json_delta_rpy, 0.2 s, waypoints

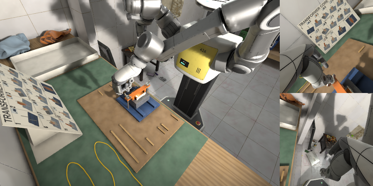R 362 -225 244, 0 0 -100, -51 -86 0, 14, tips 15 30 134, 16 74 135, 7 47 80, -11 44 71. L 613 -51 157, 0 0 -100, -97 24 0, 13, tips 15 -30 134, 17 -72 136, 7 -46 77, -11 -45 69. Base. Camera 844 304 602, -46 -49 -74, -75 66 3

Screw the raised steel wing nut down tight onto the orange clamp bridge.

{"right": {"position": {"x": 0.7, "y": 0.5, "z": -0.2}, "rotation": {"roll": 0.0, "pitch": 0.1, "yaw": 0.0}, "thumb": {"thumb_x": -0.2, "thumb_y": 0.1, "thumb_z": 0.0}, "index": {"index_x": 0.2, "index_y": 1.0, "index_z": 0.8}, "middle": {"middle_x": -0.1, "middle_y": 0.0, "middle_z": -0.7}, "ring": {"ring_x": 0.0, "ring_y": 0.0, "ring_z": -0.7}}, "left": {"position": {"x": -6.6, "y": 8.1, "z": -1.1}, "rotation": {"roll": 0.0, "pitch": 0.1, "yaw": -5.3}, "grip": 0.15, "thumb": {"thumb_x": -0.5, "thumb_y": 2.1, "thumb_z": 0.0}, "index": {"index_x": -0.5, "index_y": -2.4, "index_z": 0.2}, "middle": {"middle_x": 0.0, "middle_y": -0.1, "middle_z": 1.8}, "ring": {"ring_x": 0.0, "ring_y": 1.0, "ring_z": 2.5}}, "base": {"forward": 0.0, "left": 0.3, "turn_left": 0.0}}
